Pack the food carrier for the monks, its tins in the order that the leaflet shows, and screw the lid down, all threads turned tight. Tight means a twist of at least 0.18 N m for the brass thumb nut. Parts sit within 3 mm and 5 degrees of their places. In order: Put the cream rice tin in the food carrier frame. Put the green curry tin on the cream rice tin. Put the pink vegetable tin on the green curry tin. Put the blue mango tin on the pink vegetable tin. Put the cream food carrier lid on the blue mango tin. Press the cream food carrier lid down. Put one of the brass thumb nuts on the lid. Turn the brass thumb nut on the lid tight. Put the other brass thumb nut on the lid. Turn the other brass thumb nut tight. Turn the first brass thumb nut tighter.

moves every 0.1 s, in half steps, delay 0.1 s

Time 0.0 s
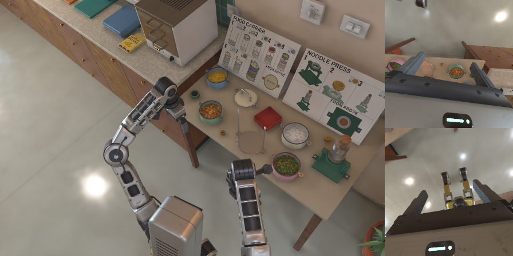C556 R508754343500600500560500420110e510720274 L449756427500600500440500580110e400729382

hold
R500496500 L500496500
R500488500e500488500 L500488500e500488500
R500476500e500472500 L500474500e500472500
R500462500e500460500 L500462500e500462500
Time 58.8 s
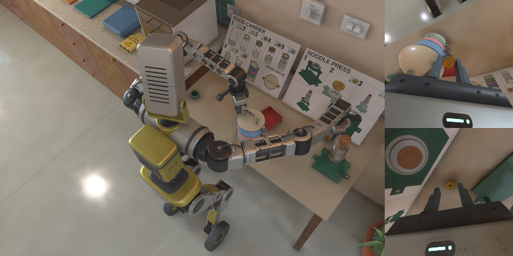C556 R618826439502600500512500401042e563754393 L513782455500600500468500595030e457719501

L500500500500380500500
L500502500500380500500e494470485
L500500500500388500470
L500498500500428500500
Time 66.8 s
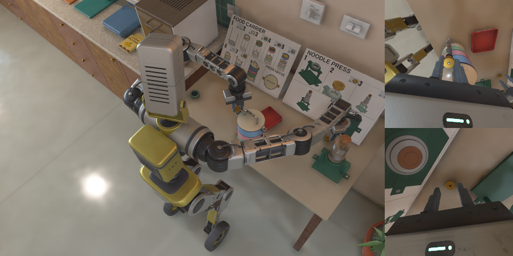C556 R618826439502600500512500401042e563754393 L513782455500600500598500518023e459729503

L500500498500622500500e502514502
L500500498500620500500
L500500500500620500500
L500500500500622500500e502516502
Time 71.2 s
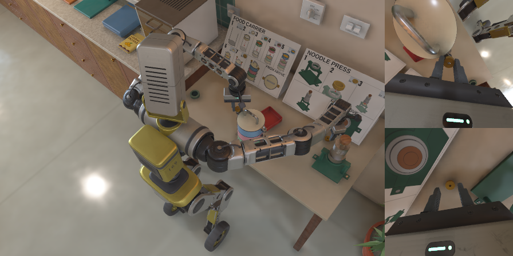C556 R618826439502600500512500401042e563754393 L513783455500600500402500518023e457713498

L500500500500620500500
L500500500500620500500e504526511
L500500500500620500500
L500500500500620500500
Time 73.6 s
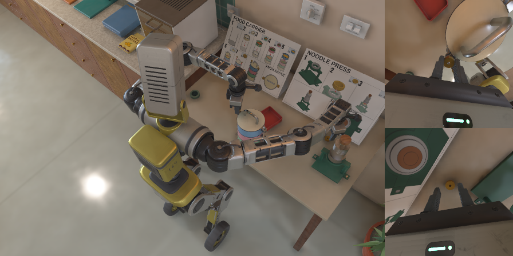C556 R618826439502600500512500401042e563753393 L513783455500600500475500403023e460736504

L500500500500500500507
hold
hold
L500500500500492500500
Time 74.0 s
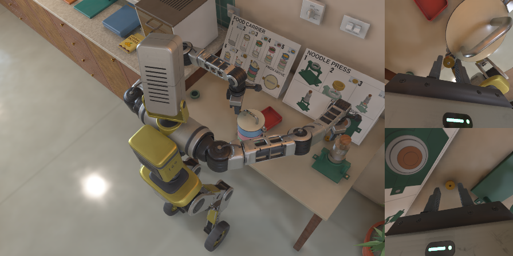C556 R618826439502600500512500401042e563753393 L513783455500600500475500403030e460736504

L500500500500450500500e498490500
L500500500500406500500
L500500500500384500500
L500500500500380500500e498488500
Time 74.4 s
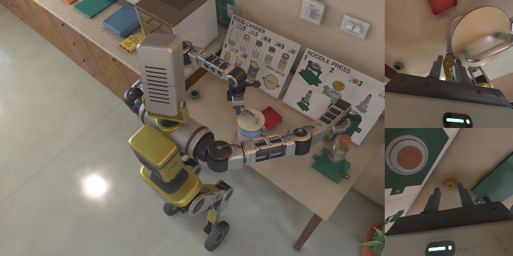C556 R618826439502600500512500401042e563754393 L513783455500600500510500401030e460735504

L500500500500378500500
L500500500500378500500e496482499
L500500500500380500500
L500500500500380500500
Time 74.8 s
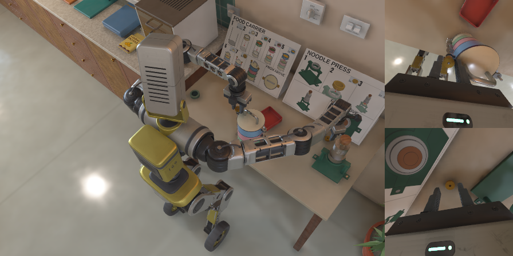C556 R618826439502600500512500401042e563754393 L513783455500600500584500446030e460732504

L500500498500380500500e496486499
L500500500500380500500
L500500500500378500500e497478495
L500500500500378500500
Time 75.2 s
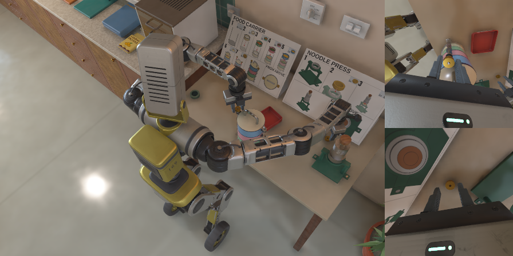C556 R618826439502600500512500401042e563754393 L513783455500600500595500532030e459729503

L500500500500380500500
L500500500500380500500e497478495
L500500500500380500500
L500500500498380500500e495476493
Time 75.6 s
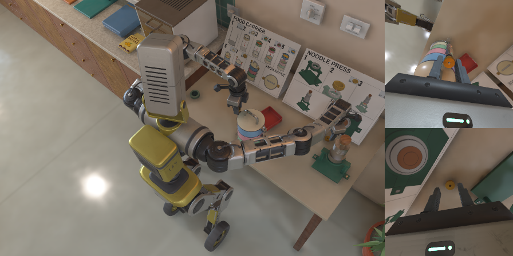C556 R618826439502600500512500401042e563754393 L513783455500600500534499594030e458724502

L500500500498378500500
L500498500500378500500
L500500500500380502500e498472488
L500500500500380500500
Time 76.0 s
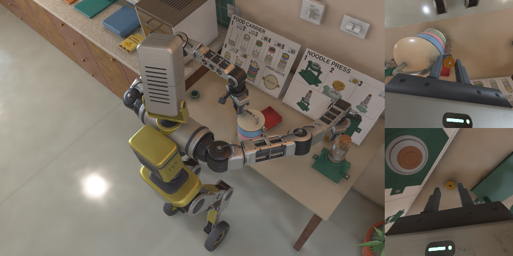C556 R618826439502600500512500401042e563754393 L513783455500600500448500585030e458720501

L500500500500378500500
L498500500500388500470
L500500500500430500500e495480491
L500500500500474500500
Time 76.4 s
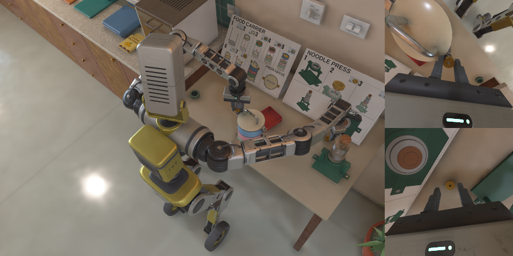C556 R618826439502600500512500401042e563754393 L513783455500600500401500515023e457714498

hold
L500500500500508500500
L500500500500550500500
L500500500500596500500
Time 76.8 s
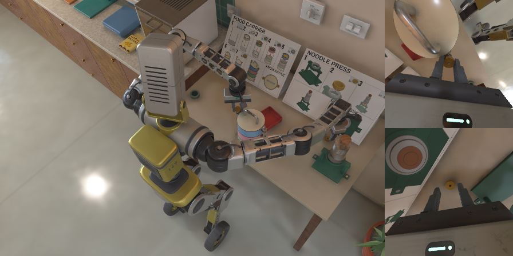C556 R618826439502600500512500401042e563754393 L513783455500600500400500505023e457713498

L500500500498616500500e502526514
L500500500498620500500
L500500500500620500500
L500500500500620500500e505524509
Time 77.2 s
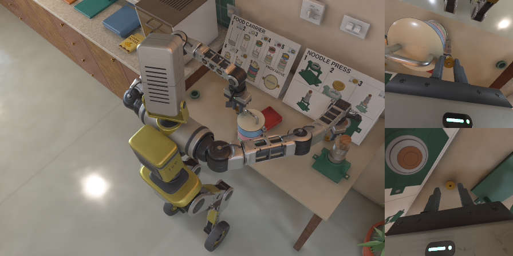C556 R618826439502600500512500401042e563754393 L513783455500600500433500574023e457718500

L500500500500622500500
L500500500500622500500
L500500500500620500500e503522507
L500500498500620500500
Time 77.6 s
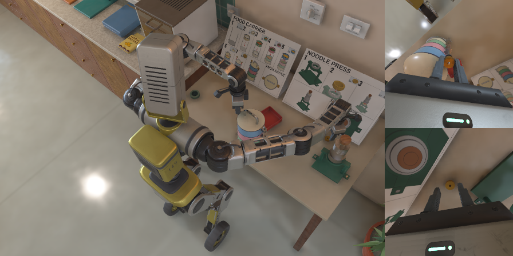C556 R618826439502600500512500401042e563754393 L513783455500600500516500599023e458724502

L500500498500622500500e501516504
L500500498498622500500
L500500498500620500500
L500500500500620500500e504518503
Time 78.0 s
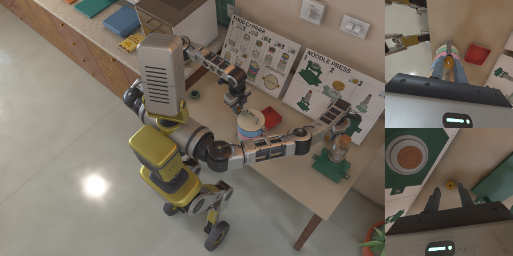C556 R618826439502600500512500401042e563754393 L513783455500600500587500549023e459728503

L500500498500622500500
L500500498500622500500e502514502
L500500498500622500500
L500500498500622500500e502510500
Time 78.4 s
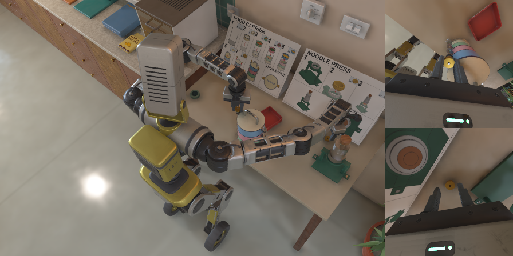C556 R618826439502600500512500401042e563754393 L513783455500600500593500463023e460732504

L500500500500620500500
L500500500500620500500
L500500500500622500500e502510500
L500500500500614500500
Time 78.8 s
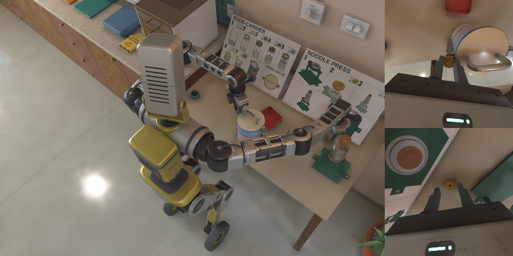C556 R618826439502600500512500401042e563754393 L513783455500600500539500408023e460735504

L500500500500570500500
L500500500500526500500
hold
hold
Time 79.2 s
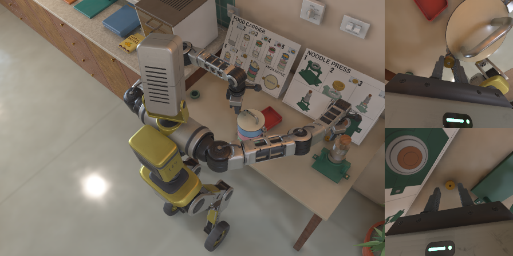C556 R618826439502600500512500401042e563754393 L513783455500600500475500403023e460736504

R496516497500500502500 L500500500500500500510
R495534495499500504500 L500496500500500500507
R497540495 L500476500
R498532498 L493456505500498500505
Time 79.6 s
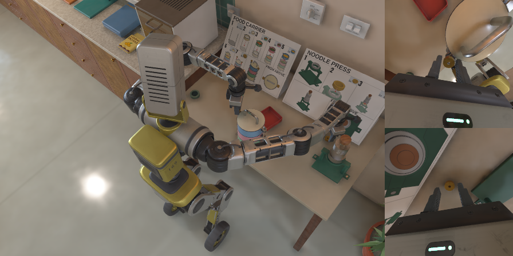C556 R617830438500600500512500401042e563756394 L513783455500600500475500403031e460736504

R498518500 L465458529500490500500
R500506500500500500460 L435474557500482500500e437486555
R500500500500500500460 L416490574500478500500e415494568
R500500500500500500470 L411498577500478502500
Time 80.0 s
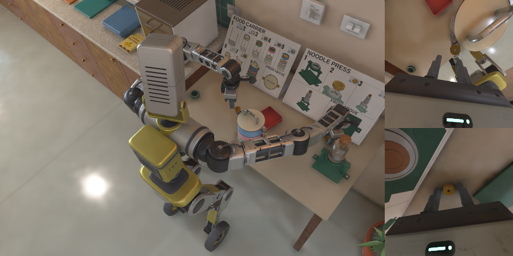C556 R617834438500600500512500401030e562758396 L506775461501600500481500402036e453732510

L411502577500478502500
L411504577500476502500
L411506577500476502500
L414506574500478502500e386510531
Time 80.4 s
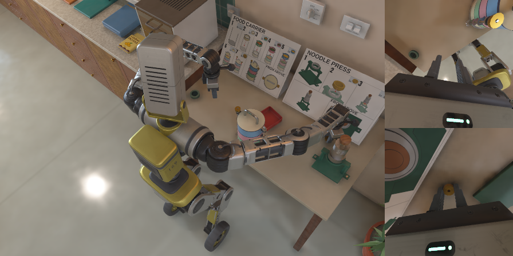C556 R617834438500600500512500401024e562758396 L486775477501600500498500400036e431735522

L423508565500480502500e394506520
L435512555500484502500
L451516541502488502500
L467518529502492500500
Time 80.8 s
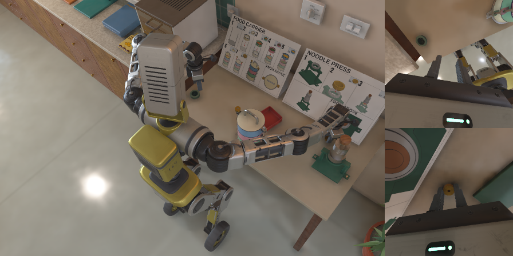C556 R617834438500600500512500401024e562758396 L470777491500600499513499401036e409737527

L484512514500496500500
L495504505
hold
hold
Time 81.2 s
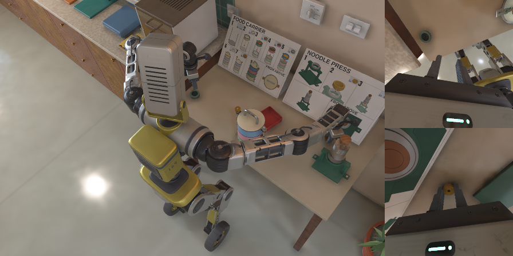C556 R617834438500600500512500401024e562758396 L465779495500600500517500401036e402739527

R496478499500494500500
R486454500500488500500
R464438496500478500500
R440436493500466500500
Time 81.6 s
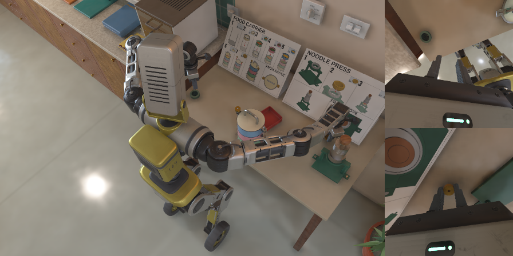C556 R616829438500600500516500401024e563755392 L465779495500600500516500401036e402739527

R425434490500460500500
R414434491500456502500
R408432490500454502500
R406432490500454502500
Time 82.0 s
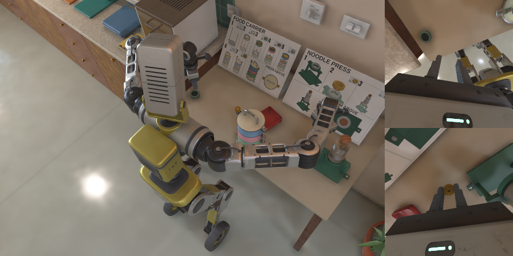C556 R601815436501600500543500410024e565746375 L465779495500600500516500401036e402739527

R408432490500454502500
R408432490498454502500
R408432490498454502500
R406432492500454502500
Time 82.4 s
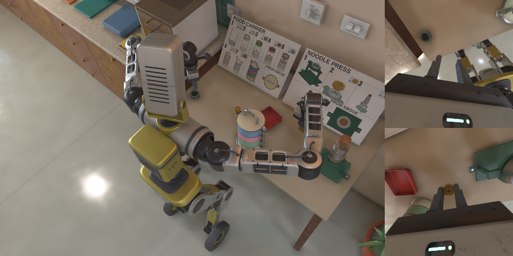C556 R581801433501600500571500429024e563741363 L465779495500600500516500401036e402739527

R406432492500454502500
R408432490500454502500
R408432490500454502500e495474495
R408432490498454502500
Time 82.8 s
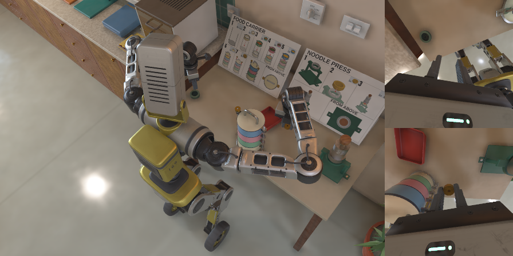C556 R561786431500600501590500457024e562738358 L465779495500600500516500401036e402739527

R414440491498456500500
R424452492500458502500
R446476496500468502500
R468500499500478502500
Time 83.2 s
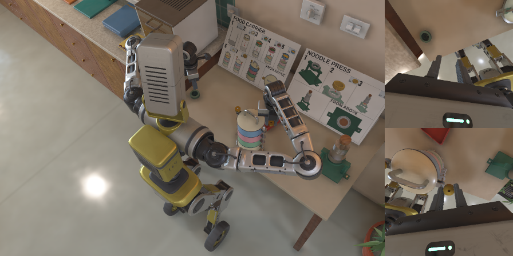C556 R543774428501600501599500488024e561732359 L465779495500600500516500401036e402739527

R484508502500488502500
hold
R500500500
hold
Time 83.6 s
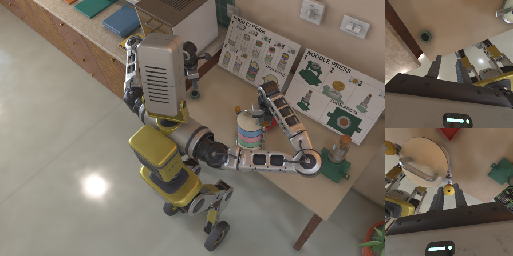C556 R539774428500600500600500498024e561732360 L465779495500600500516500401036e402739527

hold
R500508500500496500500
R500516502500490500500
R500520502500490500500
R500516502
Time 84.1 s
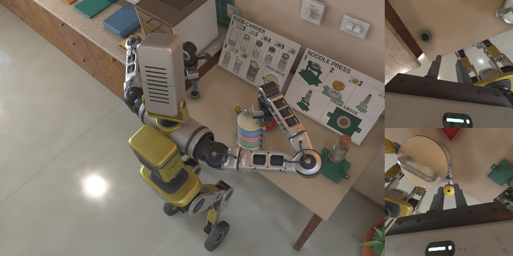C556 R539776428500600500600500502024e561733360 L465779495500600500516500401036e402739527

R500514500
R500514500
R500516500
R500518500
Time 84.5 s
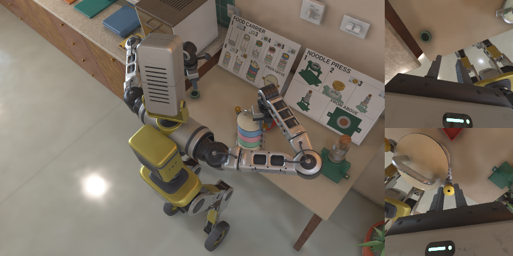C556 R539779428500600500600500504024e562734360 L465779495500600500516500401036e402739527

R500512500
hold
hold
R500502500500548500500e498492500
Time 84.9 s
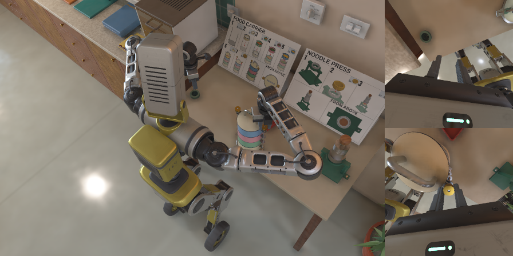C556 R539782428500600500600500504024e562735360 L465779495500600500516500401036e402739527

R500502500498594500500
R500502500498614500500
R500502500500616500500
R500502500500616500500e498494500
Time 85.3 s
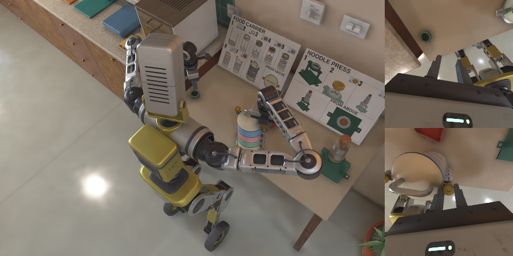C556 R539782428500600500587500451024e561734360 L465779495500600500516500401036e402739527

R500502500500614500500
R500502500500614500500
R500502500500616500500e498492500
R500502500500616500500
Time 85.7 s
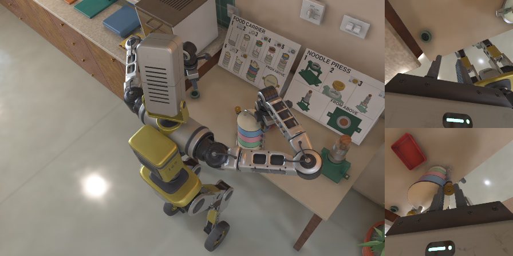C556 R539782428500600500521500402024e561733360 L465779495500600500516500401036e402739527

R500504500500614500500
R500504500500614500500
R500504500500616500500e498492500
R500504500500616500500
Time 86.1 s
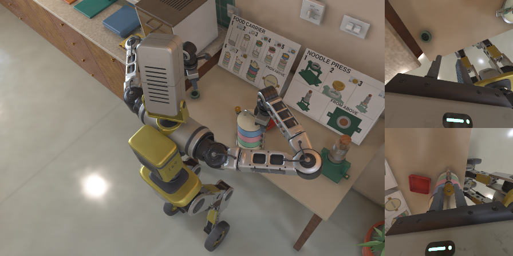C556 R539782428500600500449500414024e561732359 L465779495500600500516500401036e402739527

R500504500500616500500
R500504500500614500500e498494500
R500504500500614500500
R500504500500616500500
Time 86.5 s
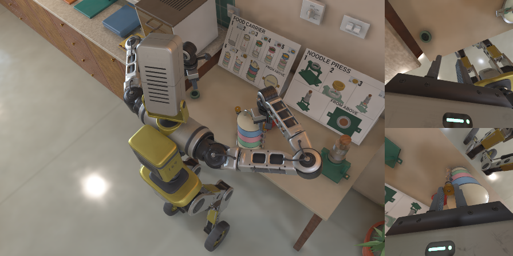C556 R539782428500600500400500493024e561730359 L465779495500600500516500401036e402739527

R500504500500616500500e498492500
R500504500500614500500
R500504500500614500500
R500504500500616500500
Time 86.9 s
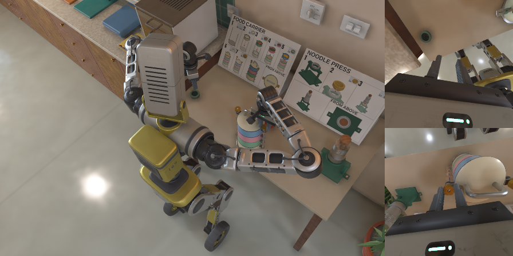C556 R539782428500600500429500570024e560729359 L465779495500600500516500401036e402739527

R500504500500616500500e498492498
R500504500500614500500
R500504500500614500500
R500504500500616500500e498494498
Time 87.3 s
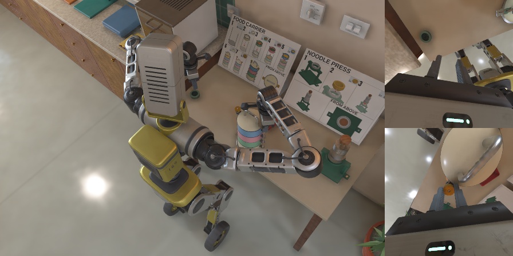C556 R539782428500600500506500600024e560728359 L465779495500600500516500401036e402739527

R500504500500608500500
R500504500500568500500
hold
R500504500500504500500
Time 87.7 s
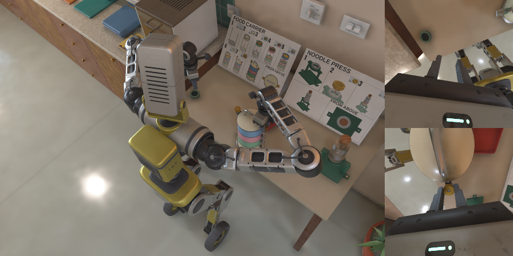C556 R539782428500600500570500571024e560727359 L465779495500600500516500401036e402739527

hold
hold
R500500500500500500500
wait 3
R500500500500500500510
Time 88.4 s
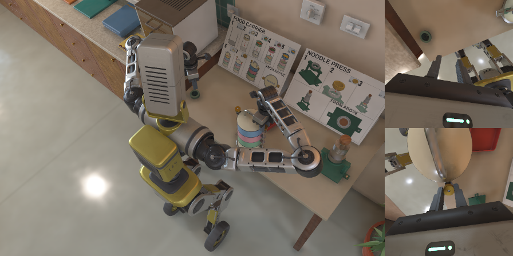C556 R539782428500600500572500569024e560727359 L465779495500600500516500401036e402739527

R500500500500500500506
R500500500500496500500
R500502500500458500500
R500502500500410500500
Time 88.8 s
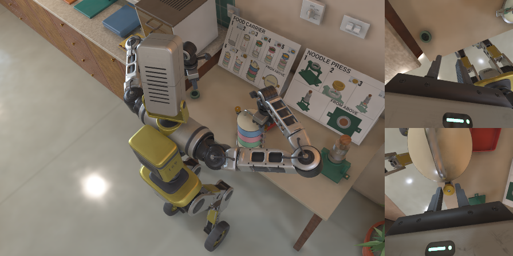C556 R539782428500600500572500569030e560727359 L465779495500600500516500401036e402739527

R500502500500386500500
R500500500500380500500e502506498
R500500500500378500500
R500500500500378500500
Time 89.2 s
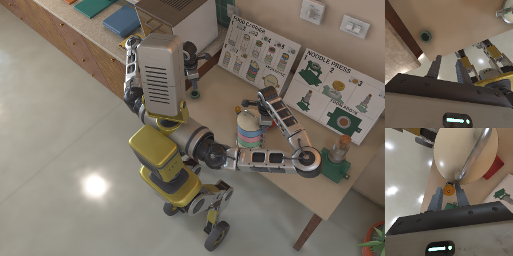C556 R539782428500600500504500600030e560728359 L465779495500600500516500401036e402739527

R500502500500380500500e500502498
R500500500500380500500
R500500500500380500500
R500500500500380500500
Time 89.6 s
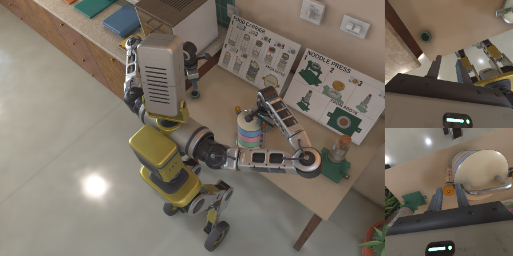C556 R539782428500600500424500565030e560729360 L465779495500600500516500401036e402739527

R500500500500378500500e500502498
R500500500500378500500
R500500500500380500500
R500500500500380502500
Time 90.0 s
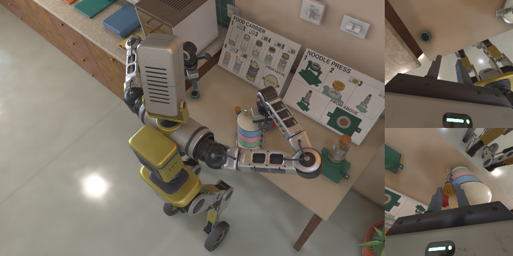C556 R539782428501600500402501481030e561731360 L465779495500600500516500401036e402739527

R500500500500378502500e502506500
R500500500500378500500
R500500500500380498500
R500502500500380500500e500502500
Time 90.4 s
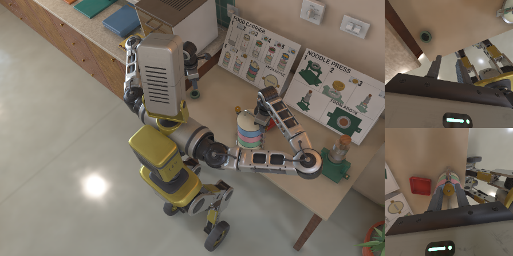C556 R539782428500600500453500412030e561732360 L465779495500600500516500401036e402739527

R502500500500380500500
R500498500500378500500
R500500500500378500500
R500502500500382500470e500502502
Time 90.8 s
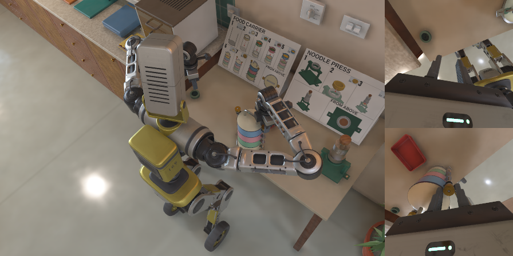C556 R539782428500600500540500408030e561734360 L465779495500600500516500401036e402739527

R500500500500420500500
R500500500500468500500
R500500500500494500500
R500500500500502500500
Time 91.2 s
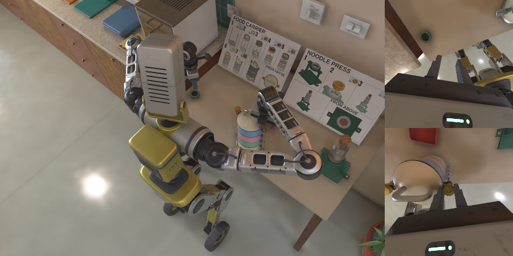C556 R539782428500600500584500445024e561734360 L465779495500600500516500401036e402739527

R500500500500540500500
R500500500500588500500
R500500500500614500500
R500500500500620500500e498490500
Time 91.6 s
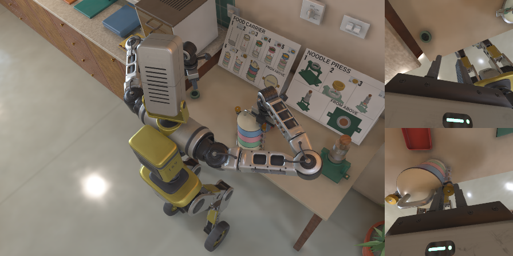C556 R539782428500600500563500422024e561734360 L465779495500600500516500401036e402739527

R500500500500622500500
R500500500500622500500
R500500500500620500500
R500500500500620500500e498490500
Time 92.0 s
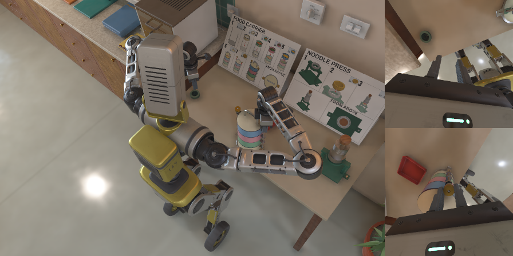C556 R539782428500600500479500402024e561733360 L465779495500600500516500401036e402739527

R500500500500622500500
R500500500500622500500
R500500500500620500500
R500500502500620500500e498490500
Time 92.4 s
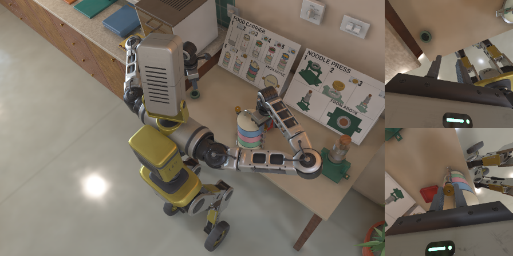C556 R539782428500600500410500455024e561732360 L465779495500600500516500401036e402739527

R500500502500622500500
R500500500500622500500
R500500500500620500500
R500500500500620500500e498492498
